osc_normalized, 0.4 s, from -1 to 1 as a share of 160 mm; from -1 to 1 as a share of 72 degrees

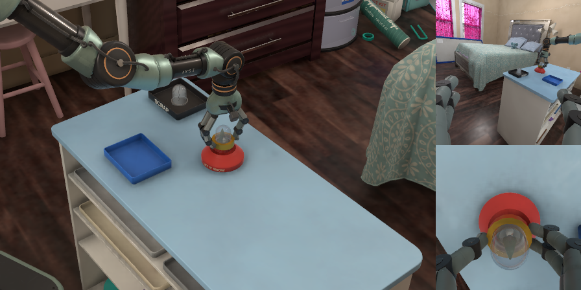R 488 -537 69, 0 0 -100, -79 61 0, 50, tips 0 -34 145, 12 34 146, -12 33 146. L 495 357 224, 39 -92 -7, -91 -39 9, 126, tips 0 75 145, 12 -74 147, -12 -74 147. Base. Camera -797 -1260 1201, 68 39 -62, 50 -86 1

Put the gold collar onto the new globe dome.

[-0.004, -0.003, 0.032, 0.000, 0.000, 0.000, 0.44, 0.000, 0.000, 0.000, 0.000, 0.000, 0.000, 0.000, 0.000, 0.000, 0.000, 0.000, 0.000, 0.000, 0.000, 0.000, -1.00, 0.000, 0.000, 0.000, 0.000, 0.000, 0.000, 0.000, 0.000, 0.000, 0.000, 0.000, 0.000]
